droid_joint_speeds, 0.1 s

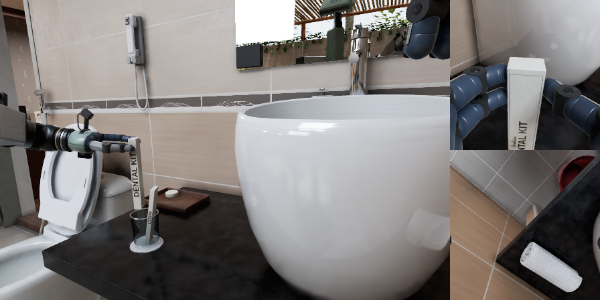R joints -22 108 192 0 -108 -68, 591 46 420, 0 0 -100, 0 100 0, 126, tips 0 -75 146, 12 74 147, -12 74 147. L joints 84 74 194 80 -96 -17, 346 699 272, 96 -25 -14, -25 -97 0, 25, tips 0 22 145, 12 -21 146, -12 -21 146. Torso joints 614. Camera 407 -33 382, 24 95 -18, 97 -25 -3

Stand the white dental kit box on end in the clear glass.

[0.00, 0.00, 0.000, 0.00, 0.00, 0.00, 0.00, 0.000, 0.000, 0.000, 0.000, 0.000, 0.000, 0.000, 0.000, 0.000, 0.00, -0.07, 0.011, -0.01, 0.01, -0.07, 0.91, 0.000, 0.000, 0.000, 0.000, 0.000, 0.000, 0.000, 0.000, 0.000, 0.000]
